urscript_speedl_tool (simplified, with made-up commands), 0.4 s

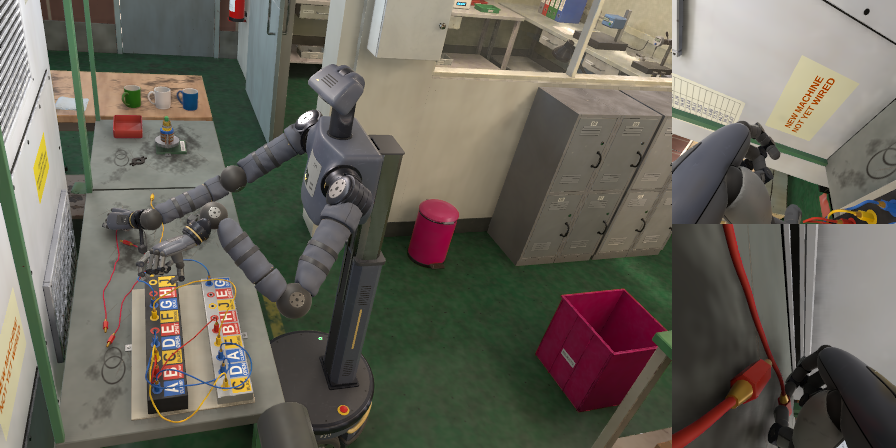R -623 1236 1670, -28 64 72, -96 -14 -25, 3, tips 18 34 107, 18 57 108, 7 45 63, -10 42 56, -22 41 51. L -319 980 1103, -8 83 -55, 87 33 37, 36, tips 15 -12 111, 15 -81 112, 6 -44 74, -10 -40 66, -21 -39 60. Base. Camera 1237, 8 55 83, 99 -14 0

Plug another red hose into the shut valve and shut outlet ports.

right: speedl(in_tool([0.003, 0.001, -0.004, 0.00, 0.00, 0.00]), a=5)
right: rq_move(255)
right: set_thumb([0.000, 0.000, 0.000])
right: set_index([0.000, 0.000, 0.000])
right: set_middle([0.000, 0.000, 0.000])
right: set_ring([0.000, 0.000, 0.000])
right: set_little([0.000, 0.000, 0.000])
left: speedl(in_tool([-0.004, 0.004, 0.003, -0.01, -0.01, -0.02]), a=5)
left: rq_move(160)
left: set_thumb([0.000, 0.000, 0.000])
left: set_index([0.000, 0.000, 0.000])
left: set_middle([0.000, 0.000, 0.000])
left: set_ring([0.000, 0.000, 0.000])
left: set_little([0.000, 0.000, 0.000])
set_base([0.000, 0.000, 0.000])
